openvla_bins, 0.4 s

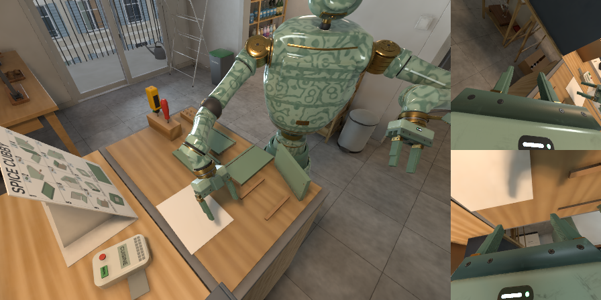R -8 178 692, 39 88 28, 72 -48 50, 96. L 504 45 616, -31 95 -11, -94 -32 -14, 50. Base. Camera 704, -1 -73 -68

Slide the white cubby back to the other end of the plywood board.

128 141 140 129 128 128 223 128 141 141 127 128 129 116 128 128 128
